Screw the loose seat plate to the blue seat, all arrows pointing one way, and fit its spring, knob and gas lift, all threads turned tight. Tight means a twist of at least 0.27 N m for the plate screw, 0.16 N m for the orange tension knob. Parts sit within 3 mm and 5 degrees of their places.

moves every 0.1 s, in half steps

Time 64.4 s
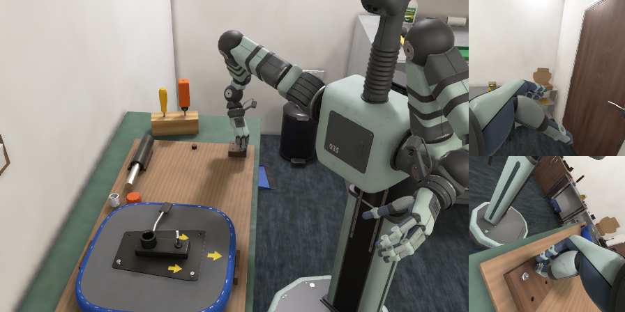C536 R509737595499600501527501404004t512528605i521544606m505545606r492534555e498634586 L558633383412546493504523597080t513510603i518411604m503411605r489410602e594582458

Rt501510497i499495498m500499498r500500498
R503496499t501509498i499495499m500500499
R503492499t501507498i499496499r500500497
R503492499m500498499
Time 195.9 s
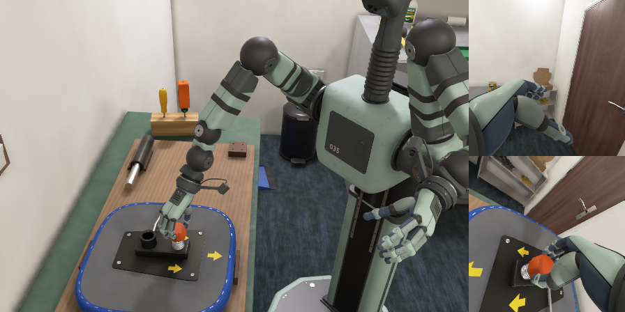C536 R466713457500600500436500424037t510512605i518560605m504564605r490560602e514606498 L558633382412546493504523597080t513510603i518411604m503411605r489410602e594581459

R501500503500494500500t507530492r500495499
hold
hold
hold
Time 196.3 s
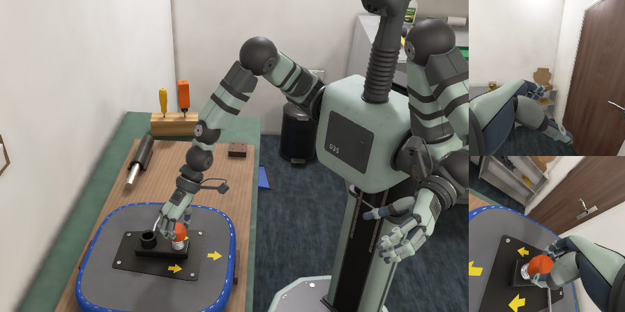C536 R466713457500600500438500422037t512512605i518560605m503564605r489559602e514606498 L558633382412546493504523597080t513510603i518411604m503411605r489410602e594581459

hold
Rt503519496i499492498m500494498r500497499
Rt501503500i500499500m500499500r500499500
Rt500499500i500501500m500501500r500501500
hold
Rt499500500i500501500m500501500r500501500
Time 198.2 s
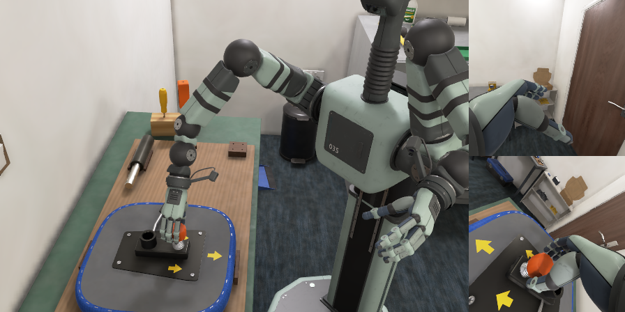C536 R466713458500600500480500402058t513503605i518575605m503575606r489575602e504610504 L558633382412546493504523597080t513510603i518411604m503411605r489410602e594581459

R503498502
hold
hold
Rt500502500i500497500m500497500r501497500
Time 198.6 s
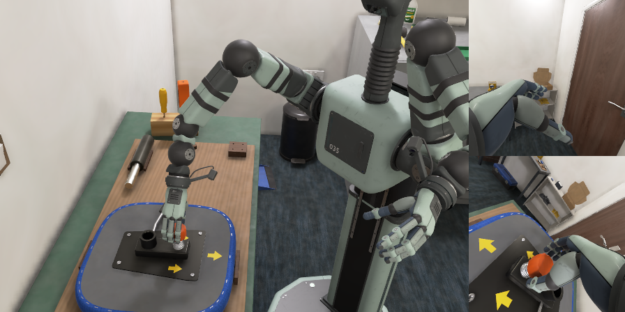C536 R467712458500600499485499401058t513504605i518574605m503574606r489575602e503610505 L558633382412546493504523597080t513510603i518411604m503411605r489410602e594581459

Rt500504500i500494500m500495500r501495500
Rm500495500
Rt500504500i500495500m500495500r500495500
Rt500504500i500495500m500495500r500495500
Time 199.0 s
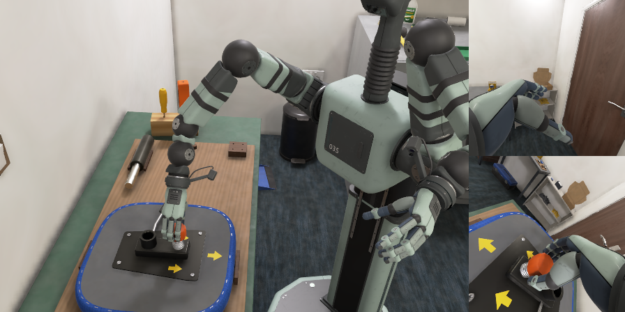C536 R466713458500600499485499401047t513508605i518568605m503568606r490569602e503610505 L558633382412546493504523597080t513510603i518411604m503411605r489410602e594581459

Rt500504500i500495500m500494500r500495500
Rt500504500i500495500m500494500r500495500
Rt500504500i500495500m500499499r500495500
Rt500502500i500499500m500498499r500494500
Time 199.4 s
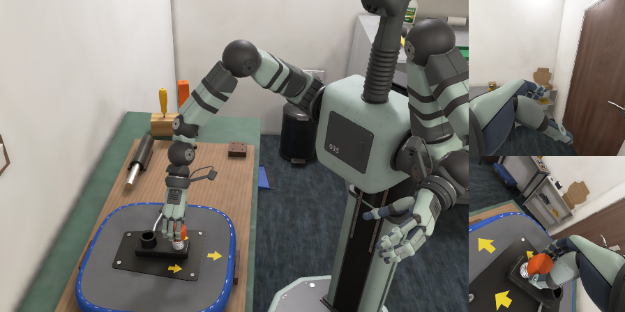C536 R466713458500600499485499401041t513510605i518563605m503565606r490562602e503610505 L558633382412546493504523597080t513510603i518411604m503411605r489410602e594581459

Rt500514498i499494499m500495498
Rt501524495i499488497m500492498
Rt502527494i499485497m500490498
R502498501500506500500t500518496i500490498m501492498r500496499
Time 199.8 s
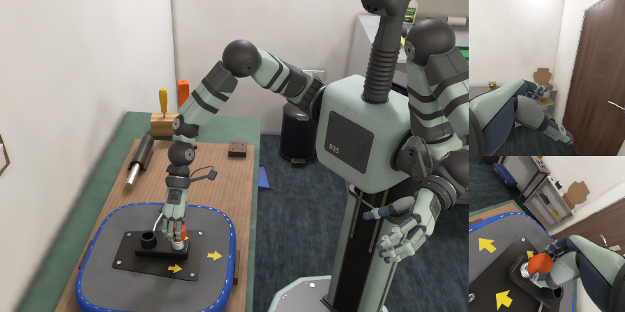C536 R466713458500600499485499401038t513513605i518563605m503565605r490560602e503610505 L558633382412546493504523597080t513510603i518411604m503411605r489410602e594581459

R500498500500520500500
R500498500500532500500t500519496i499489498
R500496500498538499500t502523495i499488497m500492498
R500496500498540499500t504526494i499487497m500491498
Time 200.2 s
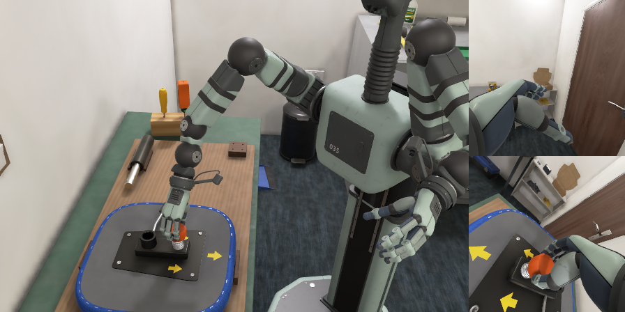C536 R467713458501600499463500407037t508513604i519561605m504565605r489559602e507608503 L558633382412546493504523597080t513510603i518411604m503411605r489410602e594581459

R498496499500540500500t507527494m499490498r500496499
R497496501500536500500t509527493
R501500503500490500500t511528493
hold
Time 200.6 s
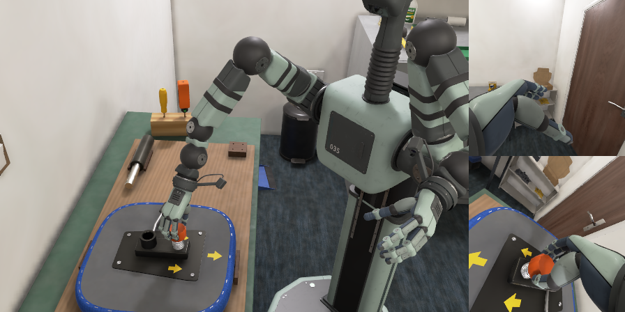C536 R466713457500600500457500410037t510513604i519561605m503564605r489558602e509607501 L558633382412546493504523597080t513510603i518411604m503411605r489410602e594581459

hold
hold
hold
Rt505518496i498491498m500494498r500499500
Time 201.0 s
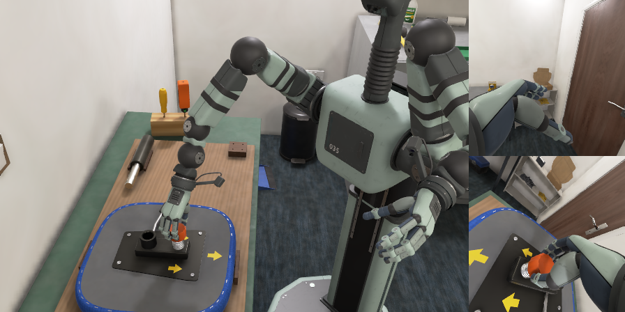C536 R466713458500600500458500409037t511513604i519561605m503564605r489558602e508607502 L558633382412546493504523597080t513510603i518411604m503411605r489410602e594581459

Rt501504500i500498500m500499500
Rt500499500i500501500m500501500r500501500
hold
Ri500501500m500501500r500501500
Rt501500500i500501500m500501500r500501500
Rt501497500i500504500m500504500r500504500
Rt501494500i499508500m500506500r500510500
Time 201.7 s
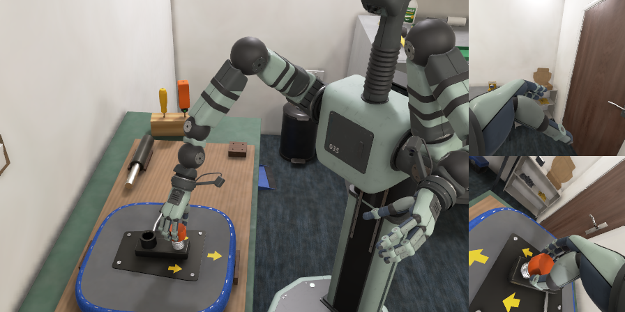C536 R466713458501600500458500409045t512509604i519565605m503568606r489562602e508607502 L558633382412546493504523597080t513510603i518411604m503411605r489410602e594581459

R502498501t501493500i499509500m500507500r500513500
Rt501496500m501505500r501510500
Ri499503500
hold
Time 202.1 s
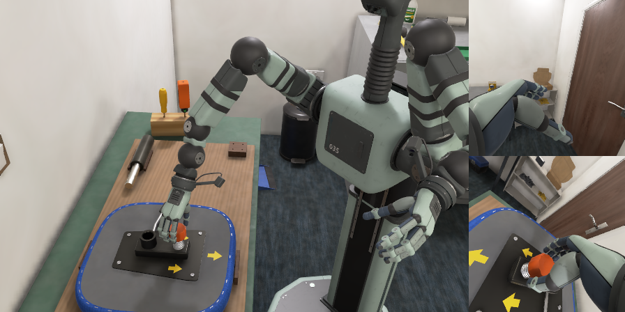C536 R466713458501600500458500409056t513504604i518573605m503574606r490573602e508607502 L558633382412546493504523597080t513510603i518411604m503411605r489410602e594581459

R502490501t500501500r500501500
R502464501
R500444512498504499500t500499500i500502500m500502500r500503500
R489446543497512498500t500495500i500506500m500505500r500506500
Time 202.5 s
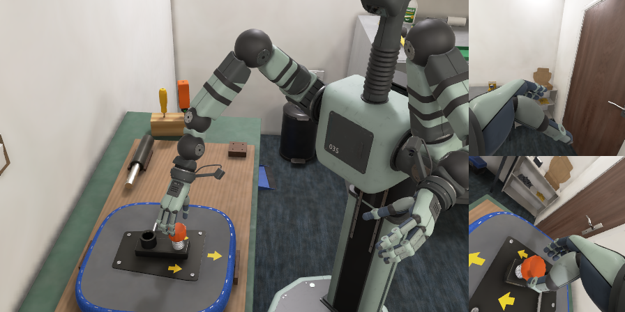C536 R466705459501600499456500410058t513504604i518574605m504575606r490575602e511603504 L558633382412546493504523597080t513510603i518411604m503411605r489410602e594581459

R475464574494518494500t500491500i500509500m500508500r500509500
R463490596493524493500t500492500i500508500m500508500
R460510605493528493500r500504500
R459520607494528491500t500498500r500502500
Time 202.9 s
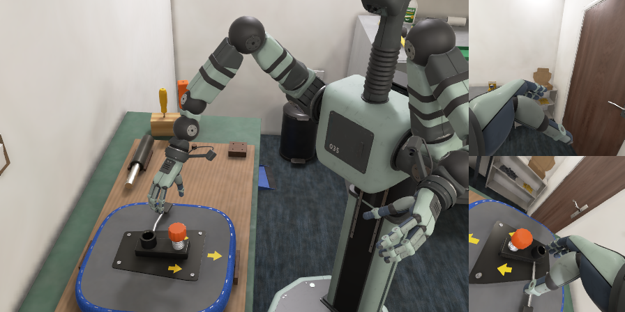C536 R458704478505600494440498420075t513495604i518584605m504584606r490583602e507600516 L558633382412546493504523597080t513510603i518411604m503411605r489410602e594581459

R460520608494528491500
R462520609493528493500
R463518607493528493500
R463518607493528493500
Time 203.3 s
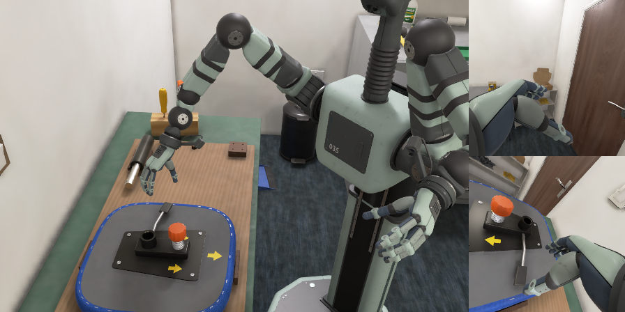C536 R449708500509599487425498434076t513495604i518584605m504584606r490584602e499602530 L558633382412546493504523597080t513510603i518411604m503411605r489410602e594581459

R461518606493528493500
R461518606492528495500
R464518606492528495500
R463518607492530495500
